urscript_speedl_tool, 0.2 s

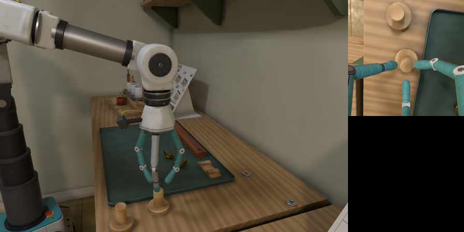R -35 344 507, 0 100 0, 7 0 100, 35, tips 0 -24 199, 21 12 199, -21 12 199. Base. Camera 426, 0 32 95, 100 -1 0

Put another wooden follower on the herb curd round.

speedl(in_tool([0.004, 0.005, 0.033, 0.00, 0.00, 0.00]), a=5)
rq_move(204)
set_thumb([0.000, 0.000, 0.000])
set_index([0.000, 0.000, 0.000])
set_middle([0.000, 0.000, 0.000])
set_base([0.000, 0.000, 0.00])
